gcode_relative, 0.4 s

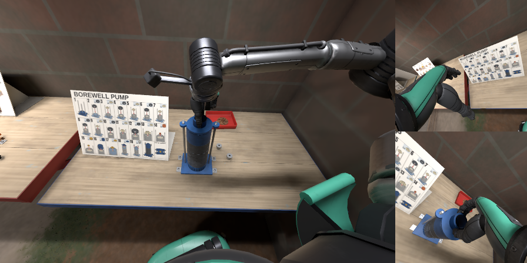R 431 -157 1027, -5 -5 -100, 93 -37 -3, 38, tips 15 20 124, 24 72 125, 6 73 125, -10 43 56, -22 42 51. L 426 247 1210, 0 0 -100, -100 0 0, 96, tips 15 12 123, 21 -106 124, 4 -106 125, -13 -107 122, -28 -104 102. Base. Head -20 40. Camera 129 -29 1308, 64 -26 -72, -34 -94 4

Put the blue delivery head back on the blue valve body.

T1 G91 G1 X-0.1 Y0.8 Z-2.4 A0.0 B-0.1 C0.2 S22.7
T1 M100 (thumb) -2.3 -13.3 5.1
T1 M100 (index) 0.0 6.8 2.1
T1 M100 (middle) 0.5 6.9 3.6
